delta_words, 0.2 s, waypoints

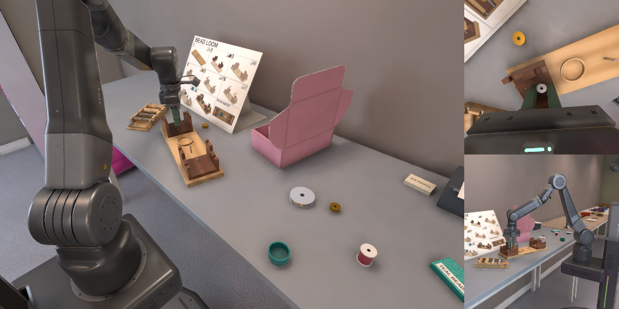R -219 450 826, 0 100 0, 14 0 -99, 20. Base. Camera 514, -2 59 80, 100 3 0

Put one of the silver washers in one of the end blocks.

R down 5 close 4 B500500500
